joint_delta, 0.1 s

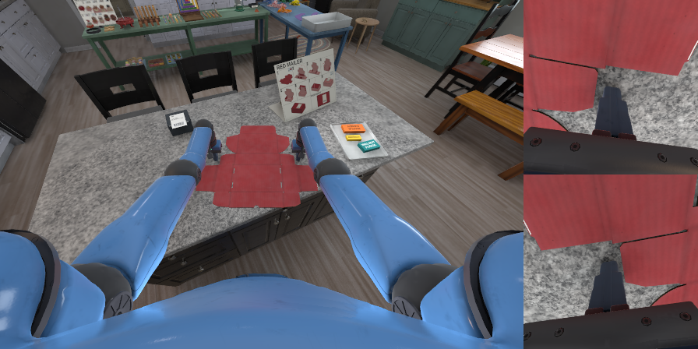R joints -2 56 26 0 -78 2, 725 -198 1028, 7 0 -100, 0 100 0, 0. L joints 3 55 27 0 -78 -3, 724 252 1026, 8 0 -100, 0 100 0, 0. Torso joints 843. Base. Head 0 55. Camera 102 0 1758, 57 0 -82, 0 -100 0

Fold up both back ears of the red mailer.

R501494498500508499501 L497495500500503503500 B500500500
